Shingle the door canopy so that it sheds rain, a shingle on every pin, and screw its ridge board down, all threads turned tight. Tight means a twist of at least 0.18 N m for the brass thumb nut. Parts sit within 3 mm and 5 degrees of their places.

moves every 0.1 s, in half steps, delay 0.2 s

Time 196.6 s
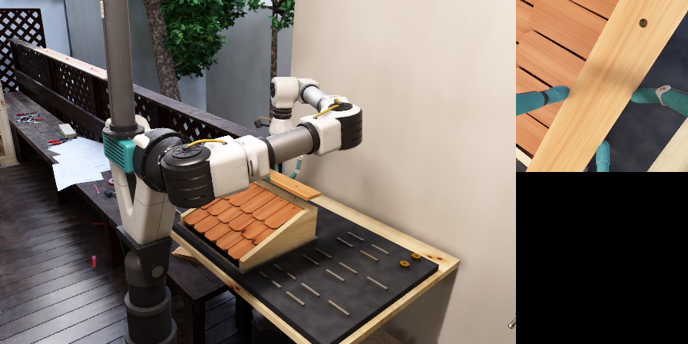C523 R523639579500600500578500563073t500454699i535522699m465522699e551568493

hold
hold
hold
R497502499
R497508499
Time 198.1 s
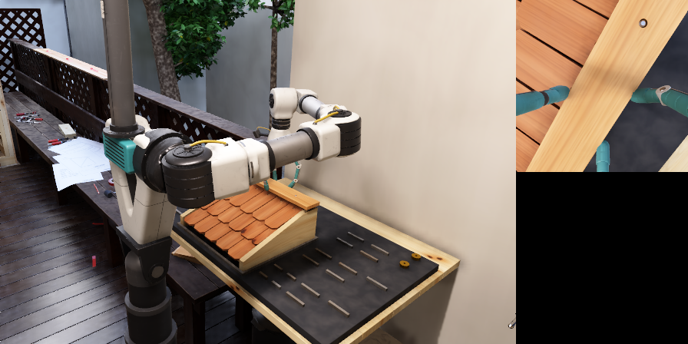C523 R523647579500600500577500564073t500454699i535522699m465522699e551573495

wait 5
R497500499
hold
hold
Rt500488500i518511500m481511500
Rt500482500i523513500m477513500
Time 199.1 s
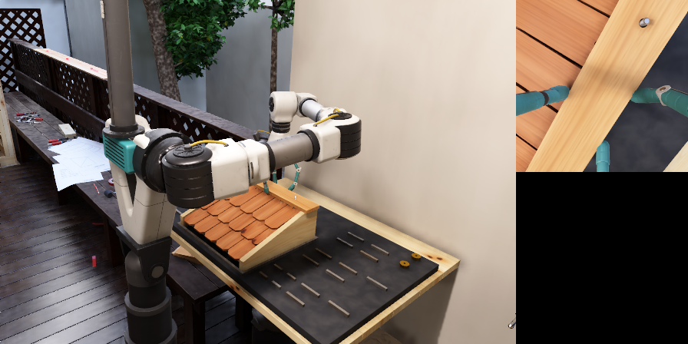C523 R523649579500600500577500564073t500454699i535522699m465522699e551574495

Rt500478499i523513499m477513499
R496500501t500494500i508505499m492505499
Rt500506500i497498500m504498500
Rt500510501i493495501m507495501
Rm507496501
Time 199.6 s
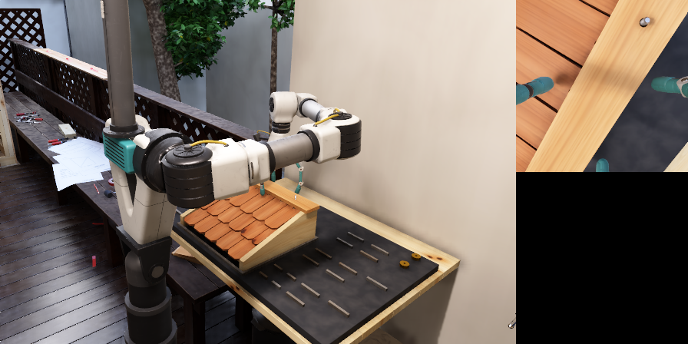C523 R523649579500600500577500564122t500434698i558535698m442535698e551574495

Ri497497501m503497501
hold
Ri499499500
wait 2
R499472498t500506501i496498500m504498500
R501444497500502500500t500512501i491495500m509495500
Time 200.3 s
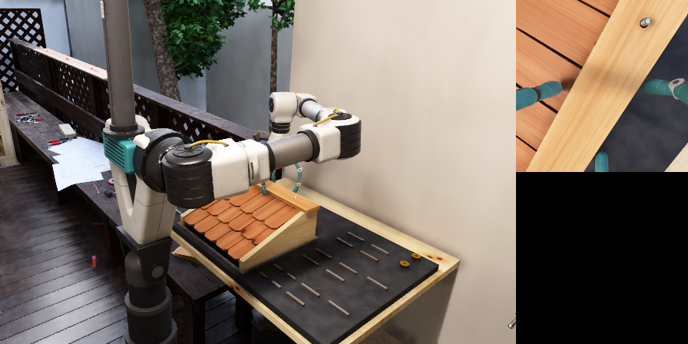C523 R523650579500600500577500564102t500444699i550529699m449529700e551574495

R512410492500504500500t500512500i489494500m510495500
R526388485502508499500t500512500i490494500m510494500
R551382472500512500500t500512500i490494500m510494500
R577388460500514500500t500512500i490494500m510494500
R601408446500516500500t500506500i490494500m511494500
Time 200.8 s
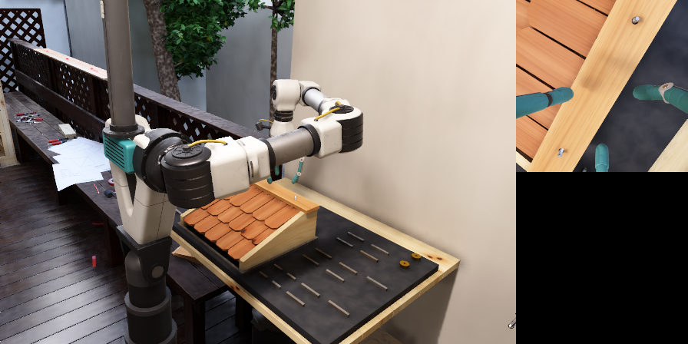C523 R526635577500600501579500561070t500462700i537521700m462521700e552567492

R617426438500518500500i496498500m504498500
R628446433500518500500t500512497i487493497m513493497e528476420
R633462429499520498500t500503500i498499500m503499500e527486422
R635476428499520498500t500507499i491495499m509495498e525494423
R636484427499522498500t500496501i503502501m498501501e523502427
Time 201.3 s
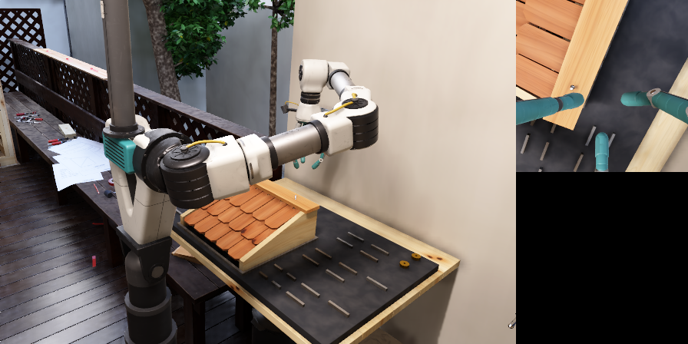C523 R546622567499600501585500553041t500474698i523514698m476514699e556562481

R636488427500524500500i502501501e520504433
R638490426500524500500t500496501m496502501
R636490427499524498500
R638490426499524498500
R636490427499524498500
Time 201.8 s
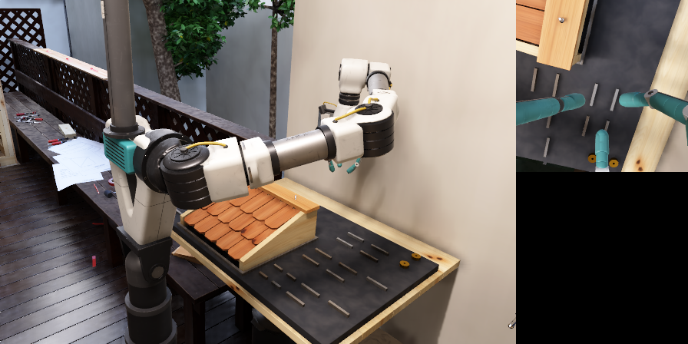C523 R572619553499600501592500540044t500471699i525514700m476514699e560561467

R636492427499524498500
R636500427499524498500
R636508427499524498500
R633528429499524498500
R627548434499524498500
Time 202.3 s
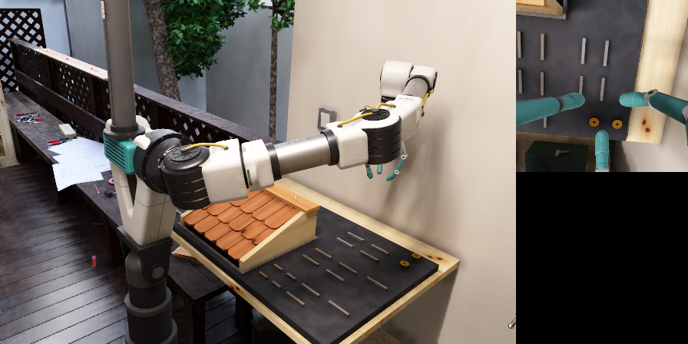C523 R599618539499600500597500525045t500471700i525514700m475514699e562562459

R613576438499522498500
R597598447499522498500
R576620458499520498500
R554634469499520498500
R533646480499518498500
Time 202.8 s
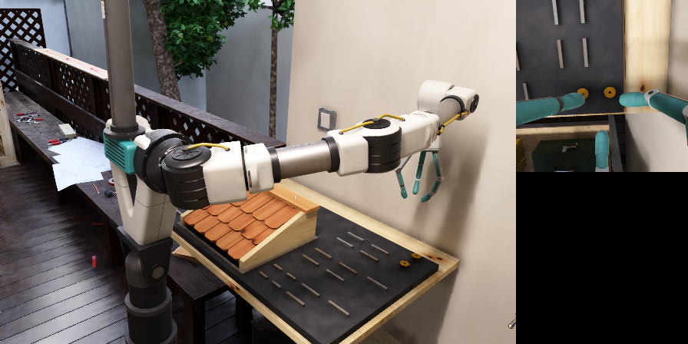C523 R621630527499600500599501510045t500471700i525514700m475514699e563567460

R517650489501516497500
R506646494501514497500
R501634497501512497500
R497612499
R496588501499506498500
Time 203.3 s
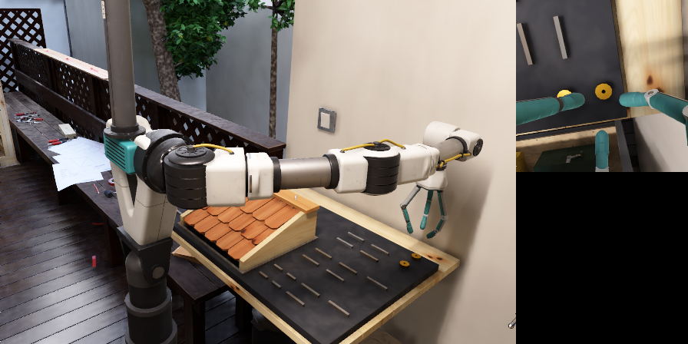C523 R628661524500600500600500498045t500471700i525514700m475514699e564583461

R494556499500504500500
R494530499
hold
hold
hold
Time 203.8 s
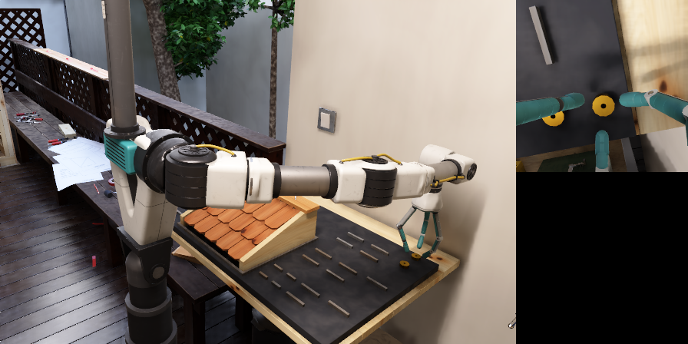C523 R628673524500600499600500495045t500471700i525514700m475514699e563589462

hold
hold
hold
R494494499
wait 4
R498510501501502497500
R500522500501506497500
R500530500501508497500
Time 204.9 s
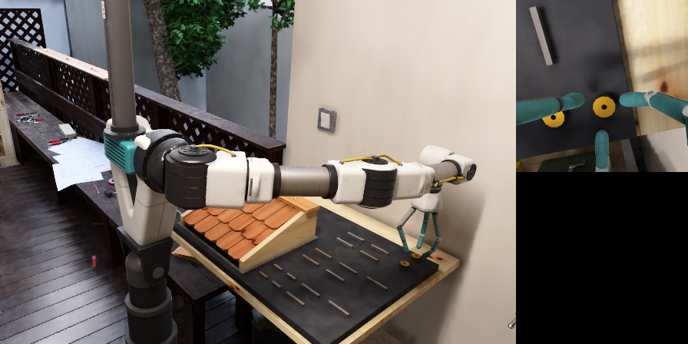C523 R628673524500600500600500495045t500471700i525514700m475514699e563589462

R499528498500508500500
hold
R496506501
hold
hold
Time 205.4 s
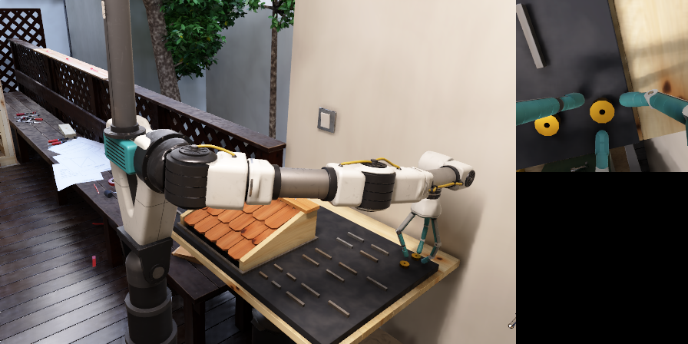C523 R628677524500600500600500492045t500471700i525514700m475514699e563591462

hold
Rt500514500i486492500m513492500
hold
hold
Rt500505499i494497499m506497500
Rt500507498i491494497m510495498
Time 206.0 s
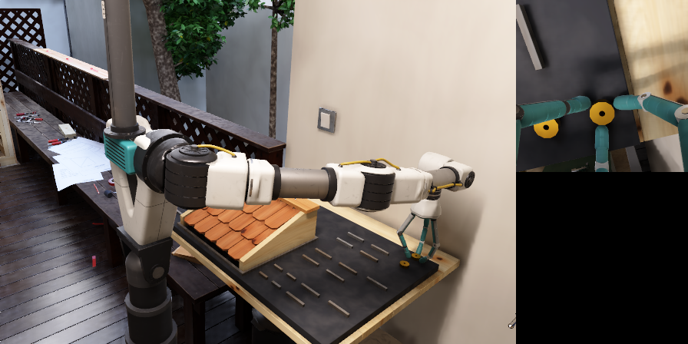C523 R628678524500600500600500491024t500481700i516509700m484509700e563592463

Rt500509497i488492496m514493497
Rt500511497i484490494m517491495
Rt500513497i481488493m520490494
Rt500515496i479488492m522489492
Rt500516495
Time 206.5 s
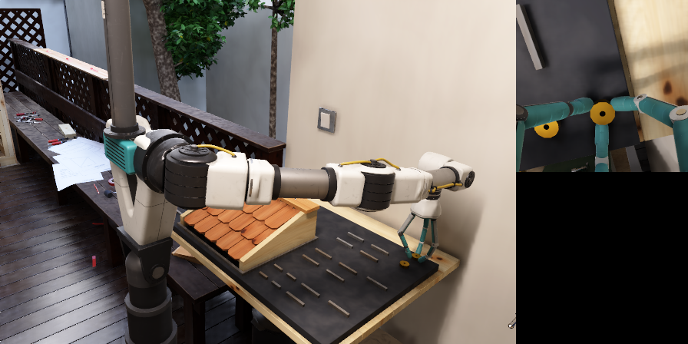C523 R628678524500600500600500491022t500483700i515509701m485508701e563592463

hold
hold
R491478504500498500500
R480456509500494500500
R455436523500488500500
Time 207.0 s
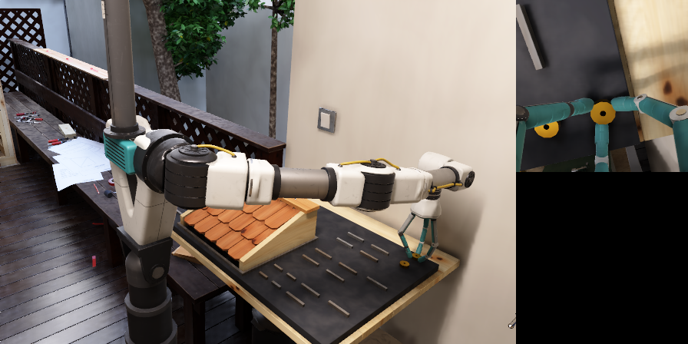C523 R628678524500600500600500491021t500483700i515509701m486508701e563592463

R434430535500482500500e505460475
R438446530500484500500
R459466521
hold
hold
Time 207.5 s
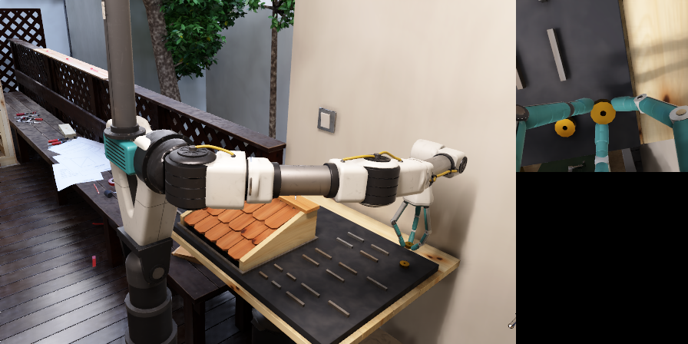C523 R621669528501600500600499499021t500484700i515509701m486508701e564586459

hold
hold
R475490512500496500500
R452482525500490500500
R422472541500482500500
R399464554500474500500
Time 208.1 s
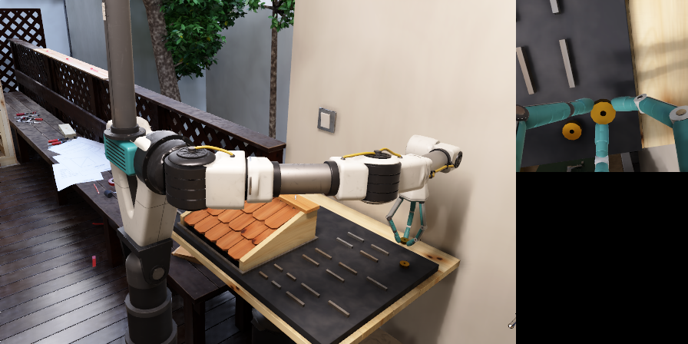C523 R619667529500600500600500501021t500484700i515509701m486508701e564585458

R382460565500466500500
R371458570500460500500
R366456574500454500500
R365454575500450500500
R363454576500446500500
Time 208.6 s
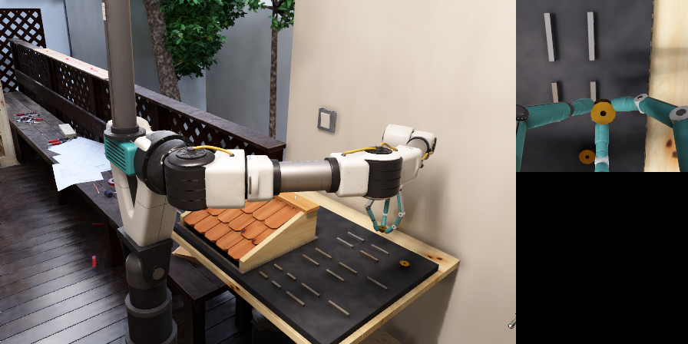C523 R602661539500600500598500518021t500484700i515509701m486508701e564581458

R363454576500442500500
R363454576500440500500
R363454576501438502500
R365456575499438503500
R365456575499438503500e476478572
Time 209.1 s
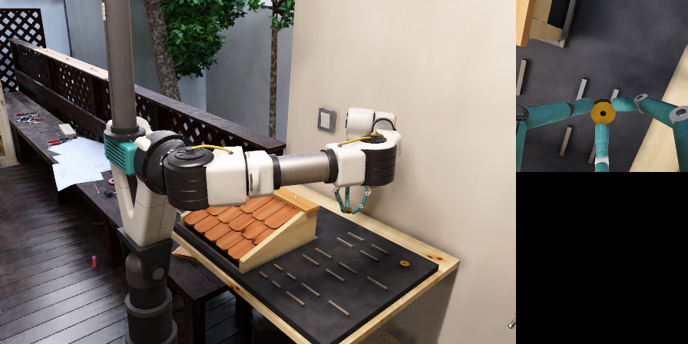C523 R577653554501600500586499550021t500484700i515509701m486508701e563577466

R365454575500438500500
R365454575500438500500
R363454576500440500500
R363456576500440500500
R363458576500444500500
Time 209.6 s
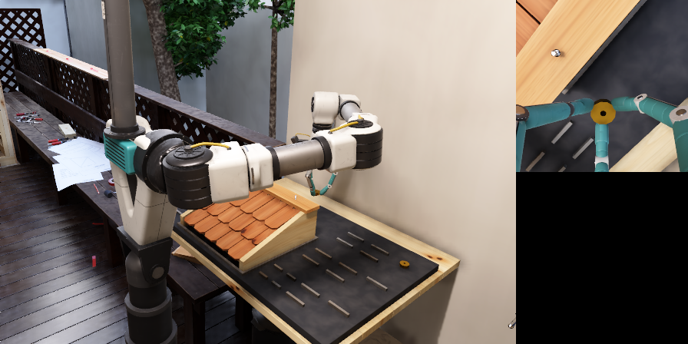C523 R552645569500600500559499581021t500484700i515509701m486508701e558573480

R363458576500446500500
R363460576500450500500
R365466575501454502500
R370476571501460502500
R381490564501466502500
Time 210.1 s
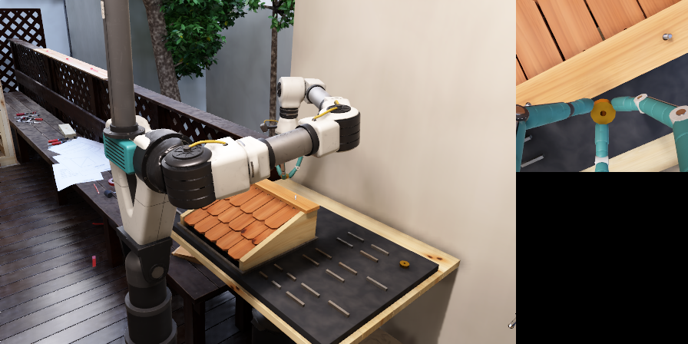C523 R524637585500600500523500597021t500484700i515509701m486508701e546569501

R407510548502476499500
R436528534502484499500
R466528518
R484518508
R492506503500498500500
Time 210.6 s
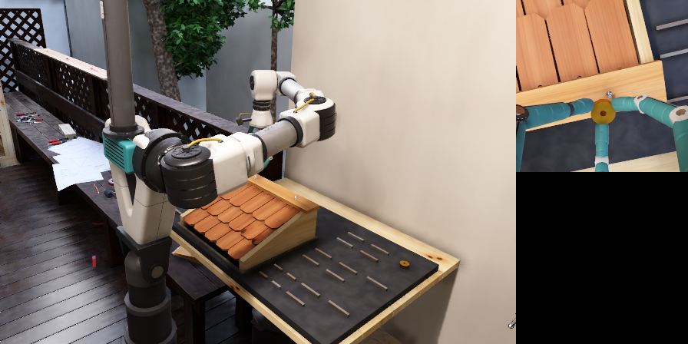C523 R506636595500600500505500600021t500484700i515509701m486508701e538569512

R496500501500498500500
hold
hold
R497506499500502500500
R496512498
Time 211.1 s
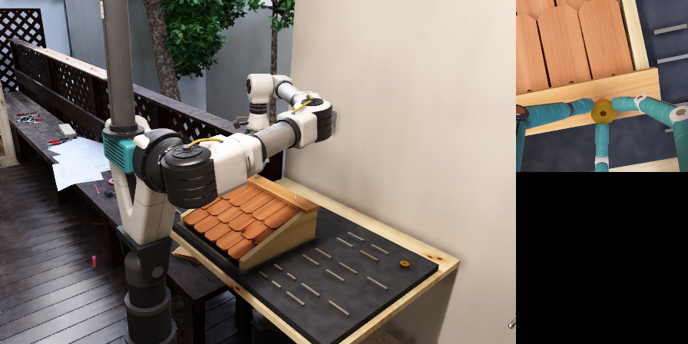C523 R505639596500600501502499600021t500484700i515509701m486508701e537570513

R496518498497504499500
R497516499497504499500
R497516499
R496514501500502500500
R497514499
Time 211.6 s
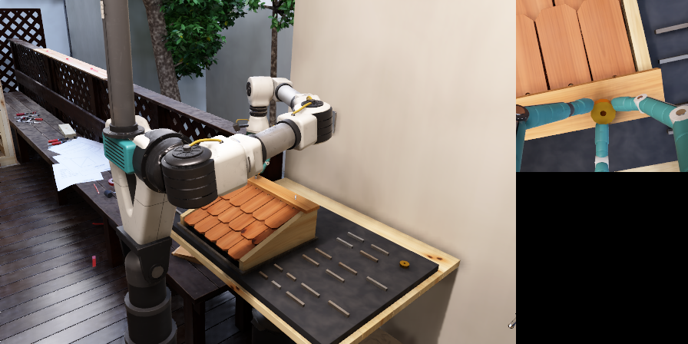C523 R505642596500600500504500600021t500484700i515509701m486508701e537571513

R497512499
R497510499
hold
hold
hold
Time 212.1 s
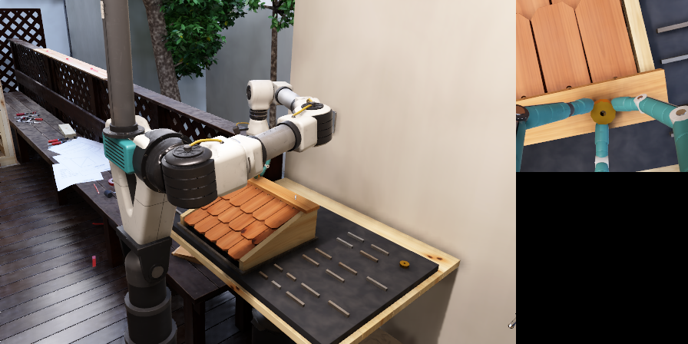C523 R505644596500600500505500600021t500484700i515509701m486508701e537573513

R496500501500546500500
R496500501500592500500
R496500501500632500500
R496500501500648500500e497488502
R496500501500654500500
R496500501500656500500
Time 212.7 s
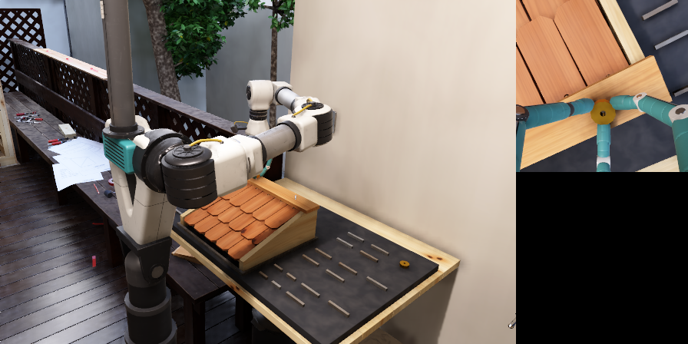C523 R505644596500600500538500592021t500484700i516506701m487510701e537573513

R494500502500658500500
R494500502500658500500
R494500502500658500500
R496500501500658500500
R497500502500660500500
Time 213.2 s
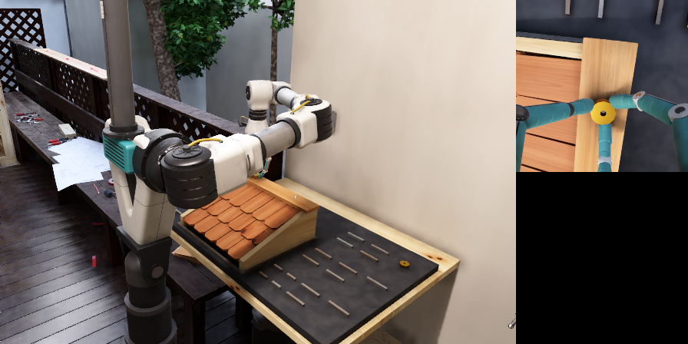C523 R504644596500600500599500517021t500484700i517506701m488511701e537570513

R497500502500660500500
R497500502500660500500
R497500502500658500500
R497500502500658500500
R498500501500658500500e497486499
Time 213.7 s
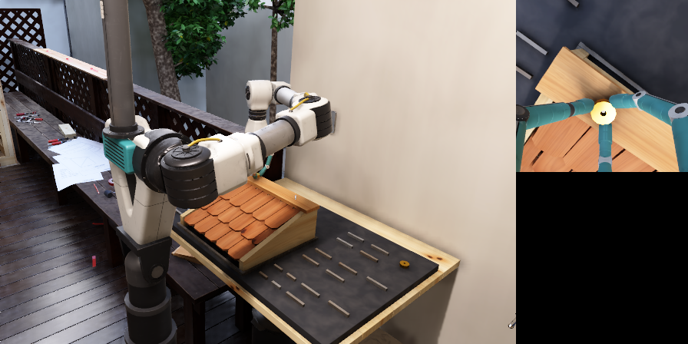C523 R504644596500600500565500424021t500484700i517506701m488511701e536569513

R498500501502658499500
R498500501502658499500
R498500501500658500500
R498500501500658500500
R498500501500658500500
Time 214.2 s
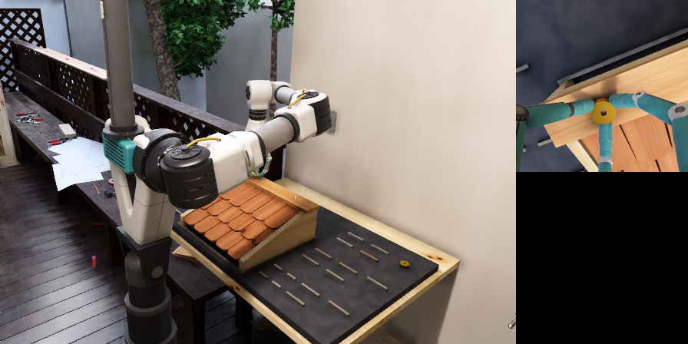C523 R504644597500600500469500405021t500484700i518505701m489511701e536566513

R499500498500658500500
R499500498500658500500
R499500498500658500500
R497500499500660500500
R497500499500658500500
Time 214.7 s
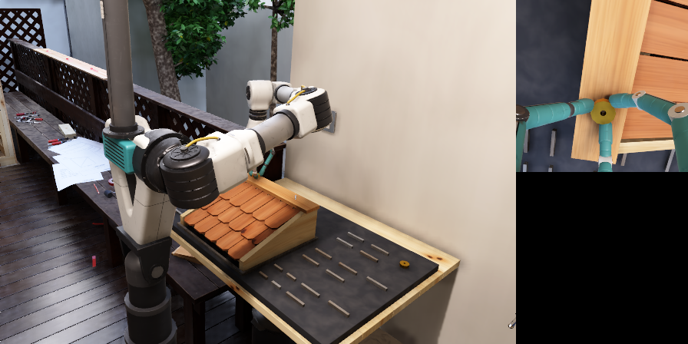C523 R505644597500600500403500477021t500484700i517505701m489511701e535563513

R496500498500658500500e492480503
R496500498500650500500
R496500498500614500500
hold
hold
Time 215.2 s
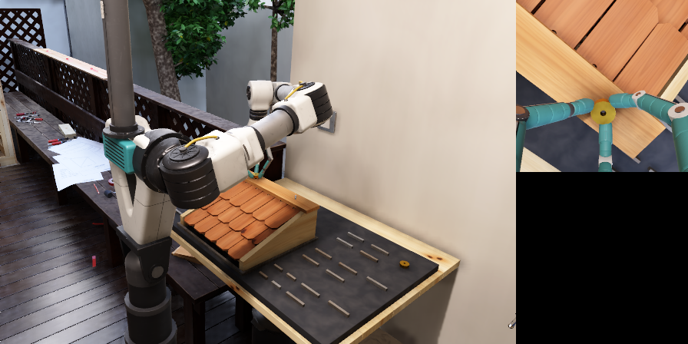C523 R505645596500600500430500571021t500484700i517505701m489511701e534560513

hold
hold
R496500501
Rt500501500i495501499m500496499
R496500501499496498500t500501500i498500500m500499500
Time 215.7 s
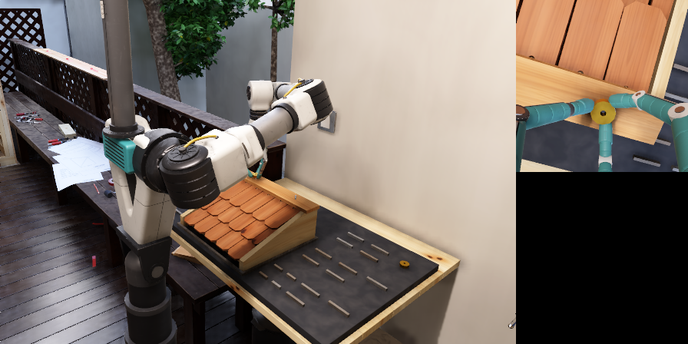C523 R505645596500600500454500589021t500484700i517505701m489512701e534558513

R496500501499486498500t500499500i501500500m500501500
R498500501499448498500i501500500m501501500
R497500502500404500500t500499500i502501500m500501500
R497500502500370500500t500498500i502501500m499501500
R496498501500352500500t500495499i504503499m495503499
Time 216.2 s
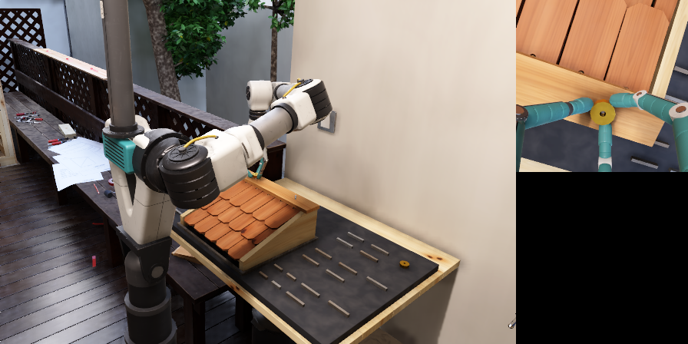C523 R505645596500600500444500583025t500482700i519506701m486513701e534559513

R496498501500346500500t500493499i503504499m492502498
R496498501500344500500t500496500i501504499m494500499
R496498501500344500500t500499500i499503499m498498499
R497498499500344500500t500502500
R497498499499344498500i499501500m501498500
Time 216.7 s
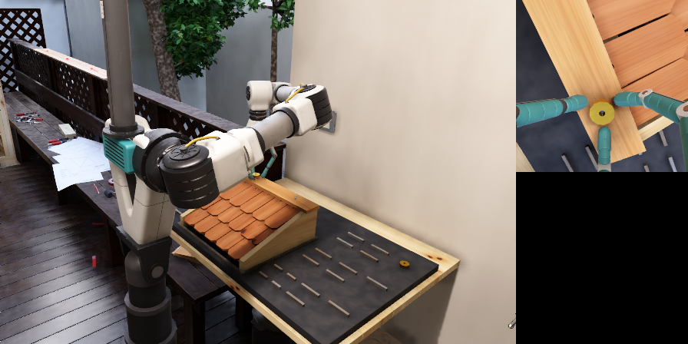C523 R505645597500600500401500512037t500475699i522510700m479515700e535562513

R497498499500344500500t500501500
R497500499500342500500m500499500
R497498499500342500500
R497498499502342499500
R497498499502342499500
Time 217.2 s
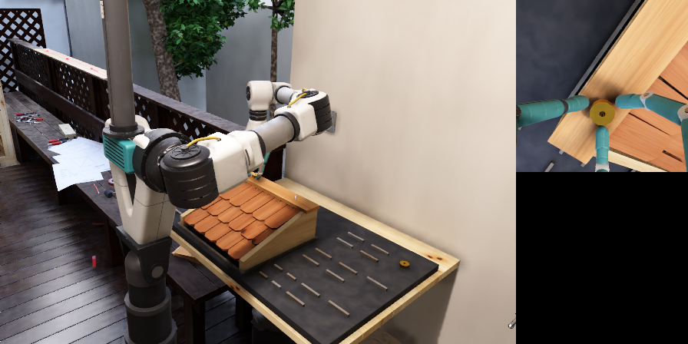C523 R505645597500600500437500422034t500477700i521512700m480512700e536566513

R496500501500344500500
R496498501500344500500
R496500501500344500500e499510503
R496498501500342500500
R497498499500342500500
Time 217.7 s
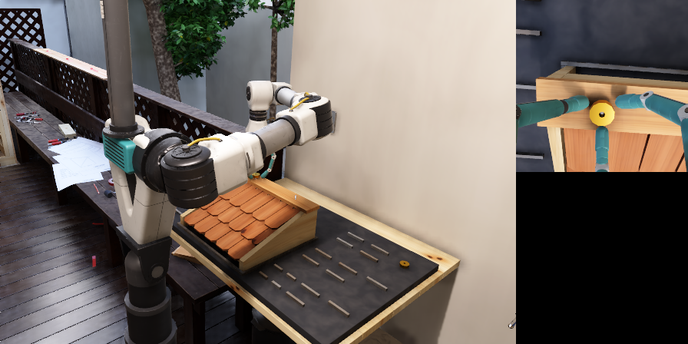C523 R505645597500600500543500410034t500477700i521512700m480512700e537569513

R497498499500342500500
R497500499500342500500
R497500499500344500500
R497498499500344500500
R496498501500344500500
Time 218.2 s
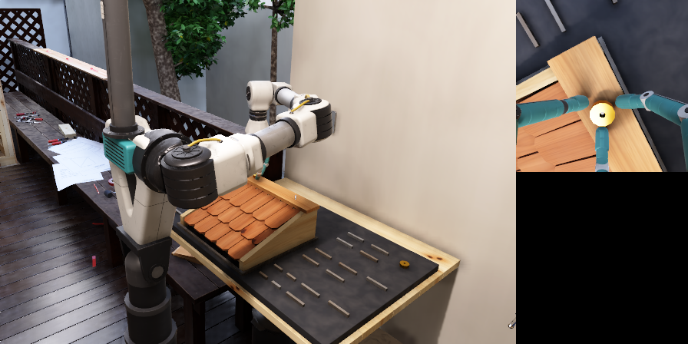C523 R504645597500600500598500480034t500477700i521512700m480512700e537570513

R497498499500342500500
R497500499500342500500
R497498499500342500500
R496498501500350500500
R496498501500388500500
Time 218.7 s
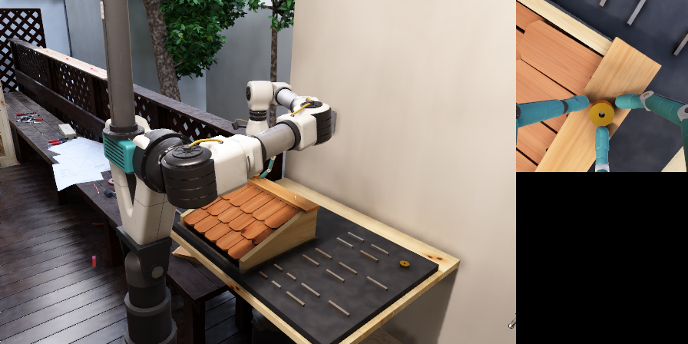C523 R505645596500600500568500573034t500477700i521512700m480512700e537572513

hold
R498498501500470500500
hold
hold
hold
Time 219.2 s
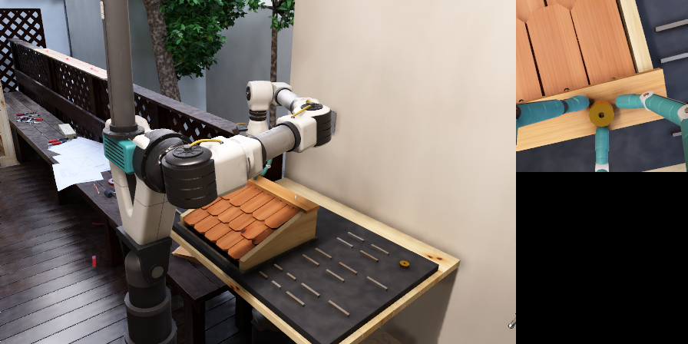C523 R504645596500600500507500600034t500477700i521512700m480512700e537574514

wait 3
R497500499
hold
hold
R497500499500502500500t500505500i495497500m504497500
R497500499500504500500
R497498499500510500500t500505500i495497500m504497500
R496498501499520498500t500501500i495497500m505498500
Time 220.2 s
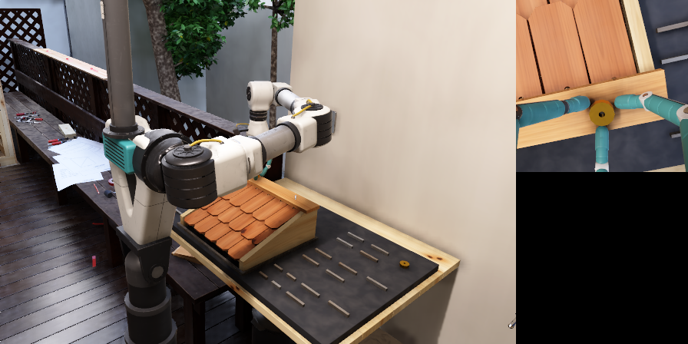C523 R505645596499600500505500600029t500479700i518511700m482510700e537574513

R497498502499556498500i499500500m505498500
R497498502499596498500t500506498i492496497m507496498
R497500499502630499500t500513496i484492494m514491494
R497498499502646499500t500513496m513490494e502490496
R497498499502652499500i484494494
